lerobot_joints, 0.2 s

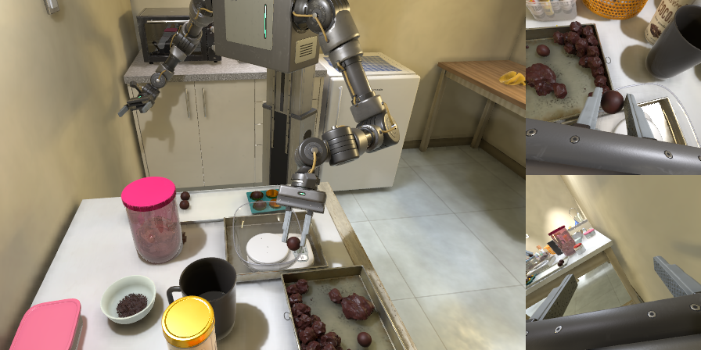R joints -33 52 -3 68 0 65 -128, 318 -545 98, 82 57 -7, 54 -81 -23, 110. L joints 0 37 8 106 -41 -63 -107, 521 513 142, 62 29 -73, 42 -91 0, 32. Torso joints 833. Base. Camera 1024 855 711, -63 -55 -54, -66 75 1
{"right_j1.pos": -33.0, "right_j2.pos": 52.2, "right_j3.pos": -2.8, "right_j4.pos": 68.4, "right_j5.pos": -0.4, "right_j6.pos": 64.9, "right_j7.pos": -127.7, "right_grip.pos": 100, "left_j1.pos": 0.0, "left_j2.pos": 37.3, "left_j3.pos": 8.1, "left_j4.pos": 106.2, "left_j5.pos": -40.9, "left_j6.pos": -62.7, "left_j7.pos": -106.6, "left_grip.pos": 29, "t1.pos": 832.8, "forward.pos": 0.0, "left.pos": 0.0, "turn_left.pos": 0.0}

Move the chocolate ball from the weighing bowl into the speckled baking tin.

{"right_j1.pos": -33.0, "right_j2.pos": 52.2, "right_j3.pos": -2.9, "right_j4.pos": 68.3, "right_j5.pos": -0.4, "right_j6.pos": 64.9, "right_j7.pos": -127.7, "right_grip.pos": 100, "left_j1.pos": 3.0, "left_j2.pos": 40.3, "left_j3.pos": 8.5, "left_j4.pos": 96.7, "left_j5.pos": -37.6, "left_j6.pos": -57.7, "left_j7.pos": -109.5, "left_grip.pos": 28, "t1.pos": 832.7, "forward.pos": -0.1, "left.pos": 0.0, "turn_left.pos": 0.0}
